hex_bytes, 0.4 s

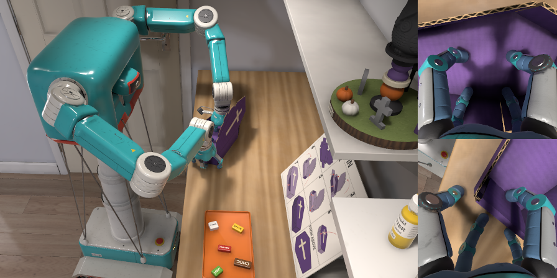R -4 983 979, 8 97 23, 95 0 -31, 83, tips 0 -48 123, 41 0 123, 0 48 123, -6 0 123. L 56 984 1140, 0 100 -1, -48 1 88, 70, tips 0 42 123, 42 0 123, 0 -42 123, -42 0 123. Base. Camera 998, 0 66 75, 100 -1 0

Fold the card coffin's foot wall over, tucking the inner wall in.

7E17E180E7E56687FA5768008008008198007F5800800800800800800800800800800800800711800800800800800800800800800800800800800800800
